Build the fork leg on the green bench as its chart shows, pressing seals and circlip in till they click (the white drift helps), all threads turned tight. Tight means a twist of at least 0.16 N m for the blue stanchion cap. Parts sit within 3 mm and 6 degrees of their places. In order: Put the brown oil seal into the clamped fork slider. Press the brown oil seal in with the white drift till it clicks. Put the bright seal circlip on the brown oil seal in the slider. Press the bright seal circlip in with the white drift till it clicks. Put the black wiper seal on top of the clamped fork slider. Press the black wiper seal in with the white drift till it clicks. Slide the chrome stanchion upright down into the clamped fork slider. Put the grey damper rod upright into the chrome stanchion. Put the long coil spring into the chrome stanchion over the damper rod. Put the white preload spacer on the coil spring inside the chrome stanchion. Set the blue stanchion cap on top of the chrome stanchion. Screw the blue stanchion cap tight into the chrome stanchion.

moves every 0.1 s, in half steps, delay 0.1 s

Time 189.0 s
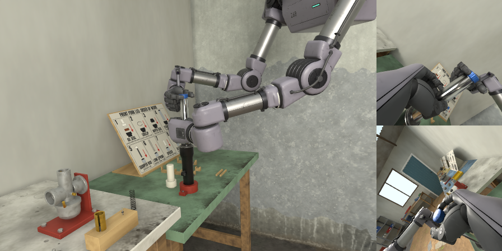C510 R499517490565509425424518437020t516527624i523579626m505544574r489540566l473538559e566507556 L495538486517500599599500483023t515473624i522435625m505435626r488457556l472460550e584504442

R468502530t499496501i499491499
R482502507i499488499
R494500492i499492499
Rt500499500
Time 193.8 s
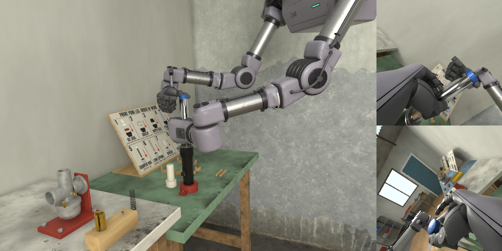C510 R494518484565509425425518437028t513514625i523570626m505544574r489540566l473538559e561505549 L495538485517500599599500483023t515473624i522435625m505435626r488457556l472460550e583504441

R527498524t503512500
R534500540t502510499
R509502549t500503500
R475500547t500498500
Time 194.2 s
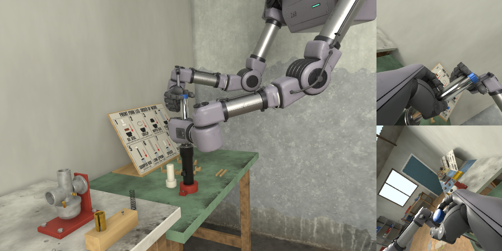C510 R498517490565509425424518437020t516526624i523578627m505544574r489540566l473538559e566507556 L495538486517500599599500483023t515473624i522435625m505435626r488457556l472460550e584504442

R468502530t499496500i499491498
R480502503i499489498
R475502475i499493499
R466500460i500498500
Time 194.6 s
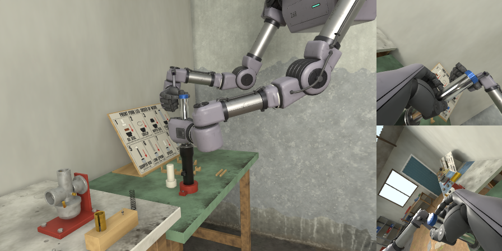C510 R493518492565509425424518437019t515523624i522568625m505544574r489540566l473538559e560504555 L495538486517500599599500483023t515473624i522436625m505436626r488457556l472460550e584504442

R489498451i500502500
R521500453
R534500468t502508500i500502501
R525498491t503513500
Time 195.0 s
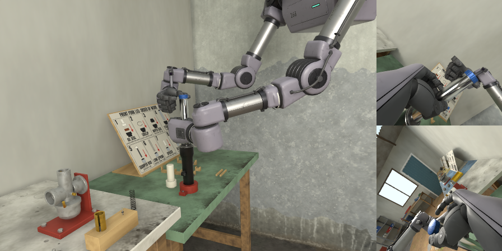C510 R494518484565509425425518437028t513514625i523570625m505544574r489540566l473538559e561505549 L495538485517500599599500483023t515473624i522435625m505435626r488457556l472460550e583504441

R527498522t503513499
R534500538t503510499
R511502551t501503499
R477502551t500498500i500499499
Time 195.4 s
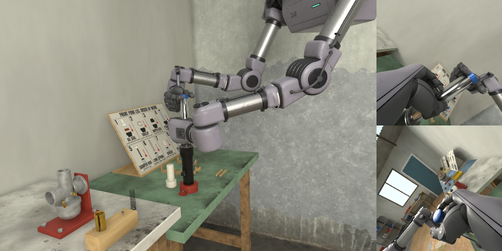C510 R499517490565509425424518437019t516527624i523578627m505544574r489540566l473538559e566507555 L495538486517500599599500483023t515473624i522435625m505435626r488457556l472460550e584504442

R472502536t499496500i499491498
Ri499488498
R500500502i499491498
hold
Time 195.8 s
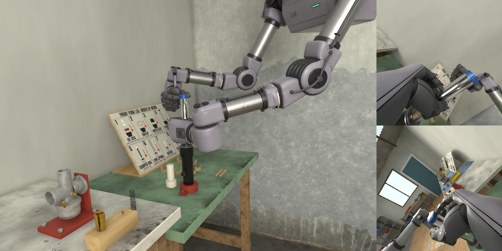C510 R495518495565509424424518437020t515523624i523572625m505544574r489540566l473538559e563505558 L495538486517500599599500483023t515473624i522436625m505436626r488457556l472460550e584504442

hold
R498500494i500494499
R491500485
R476500471i500495500
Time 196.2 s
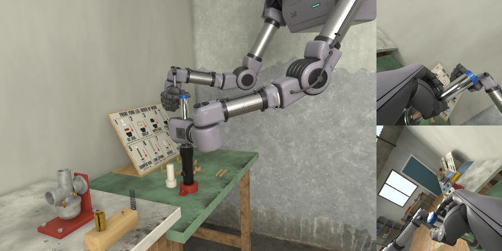C510 R494518494565509424424518437018t515523624i522567624m505544574r489540566l473538559e562504557 L495538486517500599599500483023t515473624i522436625m505436626r488457556l472460550e584504442

R466500458i500499501
R489498451i500503501
R521498453i500504501
R532500468i500504500
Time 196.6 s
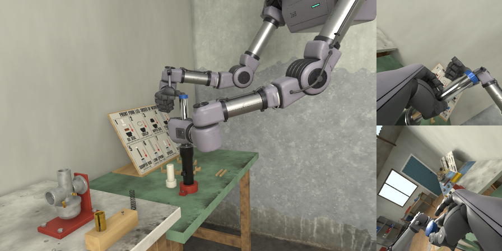C510 R492518486566509425425518436029t513512624i522568625m505544574r489540566l473538559e559504550 L495538486517500599599500483023t515473624i522436625m505436625r488457556l472460550e584504441

R525500491t503513500
R527500524t503513500
R534500540t502511499
R511502549t501503500
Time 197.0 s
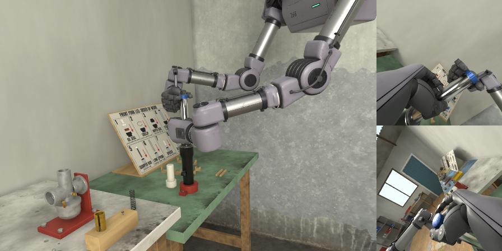C510 R498518488565509425424518437018t516525624i523572626m505544574r489540566l473538559e566507554 L495538486517500599599500483023t515473624i522436625m505436626r488457556l472460550e584504442

R477500545t500498500
R471500512t499496500i499491499
R485500477i499489499
R496500466t499498500i499492499
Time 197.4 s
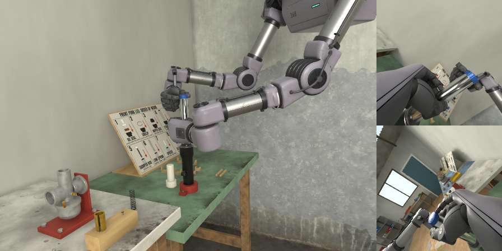C510 R495518490565509425424518437019t515523624i523571626m505544574r489540566l473538559e563505555 L495538486517500599599500483023t515473624i522436625m505436626r488457556l472460550e584504442

R499500486
Ri500501500
hold
Ri500503500
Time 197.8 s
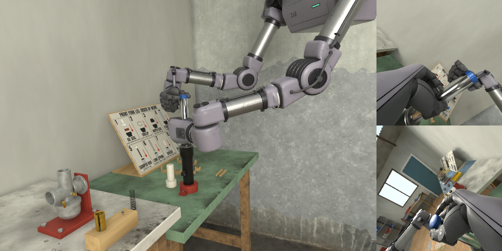C510 R495518489565509425424518437019t515522624i522569625m505544574r489540566l473538559e562505553 L495538486517500599599500483023t515473624i522436625m505436626r488457556l472460550e584504442

Ri500502500
Rt500503500i500497500
Rt500505500
hold
Rt500499500i499496500
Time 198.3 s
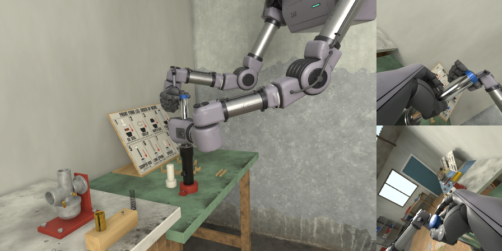C510 R495518489565509425424518437016t515524625i522567625m505544574r489540566l473538559e562505553 L495538486517500599599500483023t515473624i522436625m505436626r488457556l472460550e584504442

Rt500502500i500499500
Rt502523493i498481493m500500498r500500499l500500499
Rt505543481i497464481m500500497r500500497l500500497
Rt508553469i496453468m500500497
R500502500500508500500m500500497r500500497
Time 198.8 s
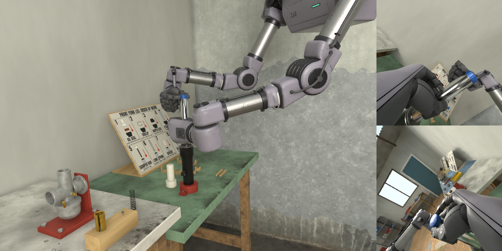C510 R495517489565509425424518437012t513527624i522565625m505544571r489540563l473538557e563505553 L495538486517500599599500483023t515473624i522435625m505436626r488457556l472460550e584504442

R502502502500524502500t509551469i496453467m500500497r500500497l500500498
R504502504500534502500m500500497l500500498
R504502504500538500500t510549470m500500497r500500497l500500498
R504502502500540500500t509548471i496450466m500500497r500501497l500501498
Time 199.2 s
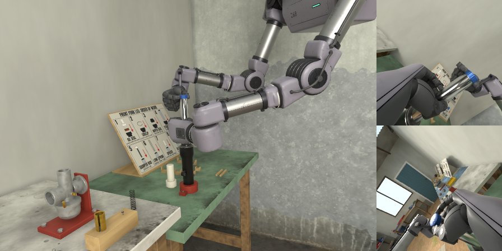C510 R495517489549509413413518453010t513530623i522567625m505544568r489540560l473538555e574510556 L495538486517500599599500483023t515473624i522435625m505435626r488457556l472460550e583504441

R504502502500540502500
R504504502498542502500t509547472m500500497r500501498l500501498
R502504502498542502500
R502502502500532502500i496449465m500501497r500501498l500501498
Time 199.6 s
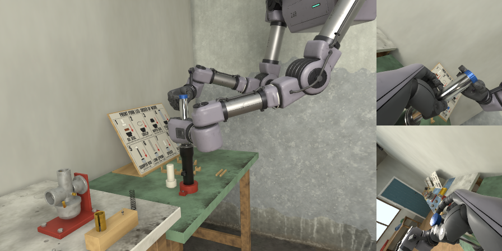C510 R496517489523509403404518479010t513531623i522568625m505544564r488541557l473539552e590513554 L495538486517500599599500483023t515472624i522435625m505435626r488457556l472460550e583504441

R498502500500518500500
hold
Lt505462483m500522489
hold
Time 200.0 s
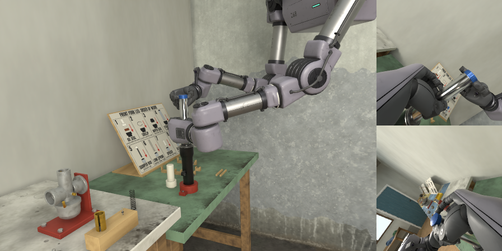C510 R496517489516509402403519485010t513531623i522568625m505545563r488542556l472539551e594514552 L495538486517500598598500483023t515472624i522434625m505435626r488457556l472460550e583504441

R496502500500508502500
R498502502500518502500
R500502500500524502500
R500502500500526502500t511545473r500501500l500501500
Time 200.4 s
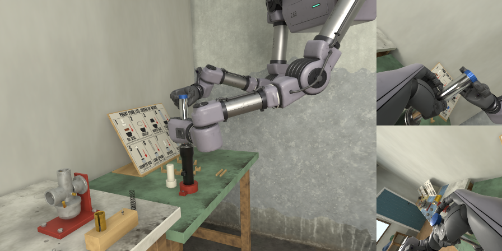C510 R496517489508509401402519494010t513532623i522568625m505545563r488542556l472539551e598514549 L495538486518500598598500482023t515472623i522434625m505434626r488457556l472460550e583504441

R500502502500522502500
hold
hold
hold
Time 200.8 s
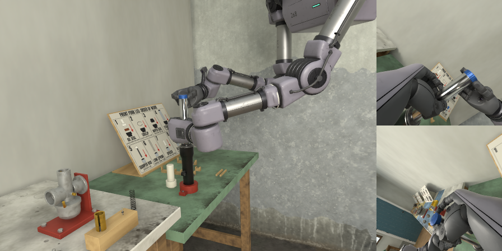C510 R496517489499509400402518502010t514532622i522569625m505545563r488543556l472540551e603514545 L495538486518500598598500482023t515472623i522434625m505434626r488457556l472460550e583504441

R498500500500500500500
hold
Rt510544474i496447463
hold
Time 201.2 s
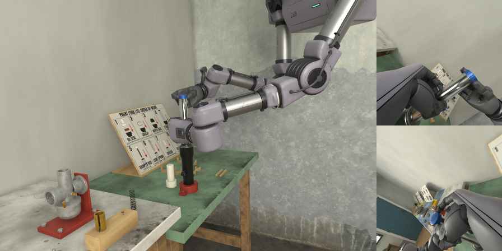C510 R497517489500509400402519501010t513533622i523570625m505545563r488543556l472540551e603514545 L495538486518500598598500482023t515472623i522434625m505434626r488457556l472460550e583504441

R500500500500500500500
hold
Rt510542475i496445463
hold
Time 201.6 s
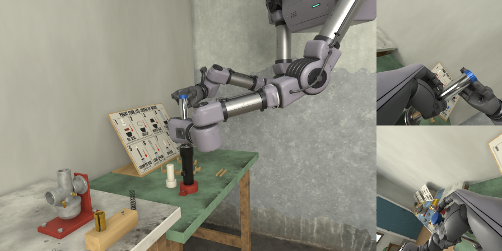C510 R497517489501509400402519500009t513534622i523571624m505545563r488543556l472540551e603514546 L495538486518500598598500482023t515472623i522434625m505434626r488457556l472460550e583504441

Rt508531486i497457479 Lt504473491i499516495m500517493
Rt502509497i499486497 Lt501492498i500505499m500505498
Rt500499500i500501500 Lt500501500i500499500m500499500
hold
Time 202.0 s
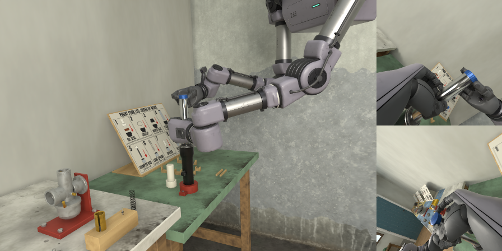C510 R497517489501509400402519501011t513532623i523571625m505545563r488543556l472540551e603514546 L495538486518500598598500482026t515473624i522433626m505433627r488457556l472460550e583504441

Ri500502500 Li500499500
Rt500501500i500501500 Lt500500499m500500499
Rt500499500i500503500 Lt500503500i500497500m500497500
Rt501491500i501507500m500499504r500499503l500499503 Lt500506500i501493499m500492499r500501503l500501503
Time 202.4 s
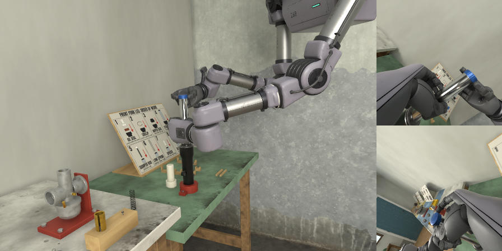C510 R497517489500509400402519501014t513530623i523574625m505545563r488543556l472540551e603514545 L495538486517500599599500483029t514475623i522431626m505431626r488457556l472460550e584504442

Rt502484501i501507501m500498507r500499505l501498505 Lt501510501i501491500m500490499r500501505l501502505
Rm500498508r500499505l501498506 Lt501508501m500493499r500501505l501503506
Rt501492501m500500506r500499505l500499505 Lt500504500i500497500r500501506l500501505
Rt500498501i500499500m500501505r500499505l500499503 Lt500501500r500501505l500500504
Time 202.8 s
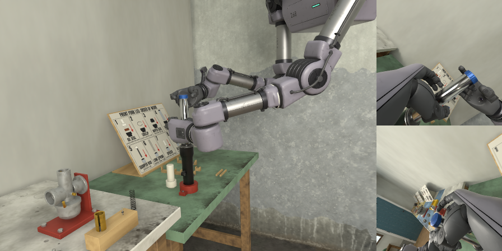C510 R497517489500509400402519501031t515516624i524581626m505543571r488542561l473538557e603514545 L495538486517500599599500483047t515484624i523423626m505422625r488459562l473463557e584504442

R500500506500502500500t500501501i500498500r500499504 L498500494r500501504
R496498528502504502500i500497500r500499503l500500501 L495500474
R495498554502504502500i500497500l500500501 L491500449l500500501
R498494578i500497500 L486500423
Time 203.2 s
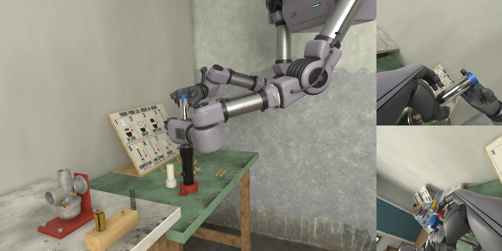C510 R496517495498510400402518503030t515516625i523578626m505544574r489540566l473538559e603514552 L494538480517500599599500483047t515484624i523423625m505422625r489460566l473462559e582503438

R501492590 L483500413
R501492582 L485500419
R500494564 L488498435
R500496534 L494498464
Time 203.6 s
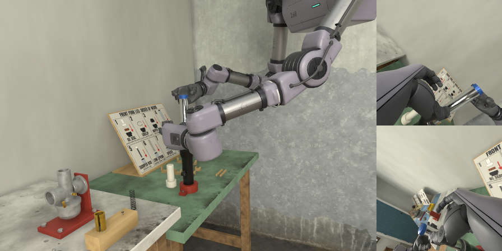C510 R496516511498510401402518504029t515517625i523577626m505544574r489540566l473538560e602510575 L491538464517500599599500483047t515484624i523423625m505422625r489460566l473462559e575498426

hold
hold
hold
hold
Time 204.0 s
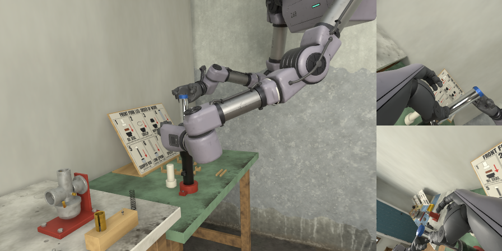C510 R496515513498510400402518504029t515517625i523577626m505544574r489540566l473538560e602509577 L491538462517500599599500483047t515484624i523423625m505422625r489460566l473462559e574497425

hold
hold
hold
hold
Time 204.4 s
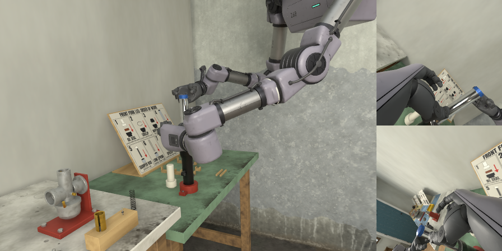C510 R496515513498510400402518504029t515517625i523577626m505544574r489540566l473538560e602509577 L491538462517500599599500483047t515484624i523423625m505422625r489460566l473462559e574497425

hold
hold
hold
hold
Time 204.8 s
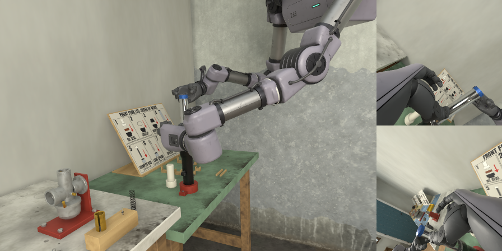C510 R496515513498510400402518504029t515517625i523577626m505544574r489540566l473538560e602509577 L491538462517500599599500483047t515484624i523423625m505422625r489460566l473462559e574497425

done
